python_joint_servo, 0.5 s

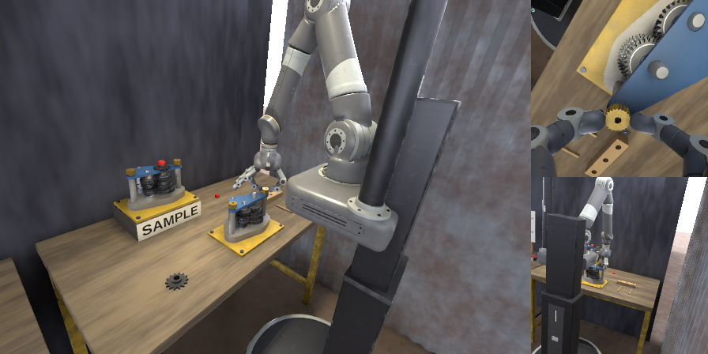R joints 21 23 10 140 -18 21 -40, 394 -67 160, 0 0 -100, 81 58 0, 26, tips 0 -28 158, 30 124 157, 0 22 160, -30 124 157. Torso joints 871. Base. Camera -159 665 589, 56 -74 -37, -77 -63 9
arm.servo_j([0.364, 0.397, 0.177, 2.442, -0.319, 0.368, -0.698])
arm.gripper.move(0.026)
arm.move_thumb(0.000, -0.028, 0.158)
arm.move_index(0.030, 0.124, 0.157)
arm.move_middle(0.000, 0.022, 0.160)
arm.move_ring(-0.030, 0.124, 0.157)
torso.move(0.871)
base.move(0.000, 0.000, 0.000)

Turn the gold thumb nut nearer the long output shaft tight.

arm.servo_j([0.262, 0.394, 0.063, 2.440, -0.168, 0.364, -0.355])
arm.gripper.move(0.008)
arm.move_thumb(0.000, -0.007, 0.148)
arm.move_index(0.030, 0.110, 0.169)
arm.move_middle(0.000, -0.009, 0.142)
arm.move_ring(-0.030, 0.110, 0.169)
